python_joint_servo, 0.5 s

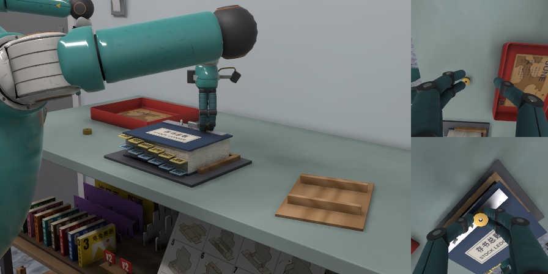R joints 111 62 -80 93 -80 87 8, 539 -178 91, 0 0 -100, -67 -74 0, 16, tips 0 -17 145, 12 15 146, -12 17 146. L joints 122 79 -95 98 -73 84 44, 516 287 122, -1 1 -100, 100 2 -1, 50, tips 0 34 145, 12 -33 147, -12 -33 146. Torso joints 416. Base. Camera -376 -979 406, 72 63 -28, 66 -75 1
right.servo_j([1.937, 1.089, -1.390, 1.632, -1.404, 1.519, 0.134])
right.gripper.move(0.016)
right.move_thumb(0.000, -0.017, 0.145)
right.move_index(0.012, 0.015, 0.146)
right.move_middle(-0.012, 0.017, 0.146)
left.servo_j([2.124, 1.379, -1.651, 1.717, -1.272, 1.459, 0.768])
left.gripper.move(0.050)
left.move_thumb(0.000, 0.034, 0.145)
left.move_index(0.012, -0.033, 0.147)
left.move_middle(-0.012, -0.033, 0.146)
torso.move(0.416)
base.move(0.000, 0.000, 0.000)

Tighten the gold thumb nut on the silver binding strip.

right.servo_j([1.964, 1.089, -1.427, 1.628, -1.386, 1.504, 0.505])
right.gripper.move(0.000)
right.move_thumb(0.000, 0.013, 0.129)
right.move_index(0.012, -0.006, 0.137)
right.move_middle(-0.012, -0.008, 0.135)
left.servo_j([2.124, 1.380, -1.652, 1.717, -1.273, 1.458, 0.768])
left.gripper.move(0.051)
left.move_thumb(0.000, 0.035, 0.145)
